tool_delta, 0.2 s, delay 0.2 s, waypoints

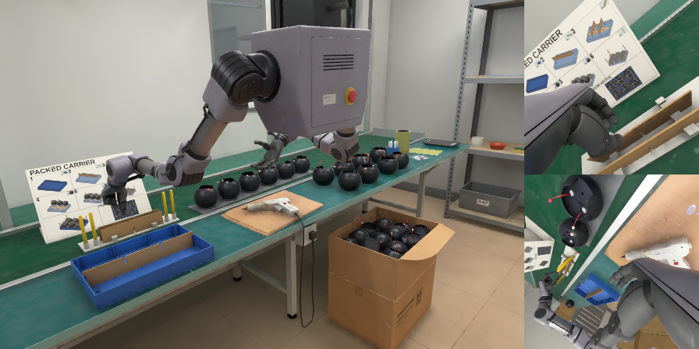R -45 357 1454, -70 -18 -69, -14 98 -12, 88, tips 15 -5 124, 25 98 125, 5 98 126, -15 98 122, -38 95 107. L -568 506 1248, 0 100 0, 66 0 -75, 16, tips 15 -31 124, 22 -62 126, 5 -62 125, -11 -40 66, -27 -38 59. Base. Camera 605, -1 29 96, 100 4 0

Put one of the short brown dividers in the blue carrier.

R499500500500500500501t500500500i500500500m500500500r500500500l500501499 L499498501501499499501t500500500i500500500m500500500r500500500l500500500 B500500500
